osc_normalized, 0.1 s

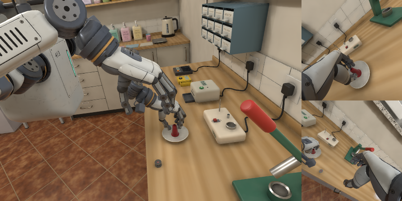R 375 -302 285, 0 0 -100, 100 4 0, 63, tips 15 7 124, 21 85 126, 4 86 125, -12 86 122, -27 90 109. L 459 -88 49, 16 0 -99, -99 -1 -16, 24, tips 14 -27 124, 21 -65 126, 4 -66 125, -12 -60 122, -28 -62 109. Camera 389 -642 493, -1 87 -50, 99 -6 -12

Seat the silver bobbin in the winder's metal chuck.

[0.001, 0.047, -0.102, 0.002, -0.007, 0.039, 0.02, 0.000, 0.000, 0.000, 0.000, 0.009, 0.000, 0.000, 0.009, 0.000, 0.000, 0.000, 0.000, -0.001, -0.014, 0.000, 0.000, 0.009, 0.110, 0.000, 0.000, 0.000, -0.15, 0.000, 0.008, 0.000, 0.003, -0.007, 0.000, 0.000, -0.012, 0.000, 0.000, -0.023, 0.000, 0.000, 0.000, 0.000]
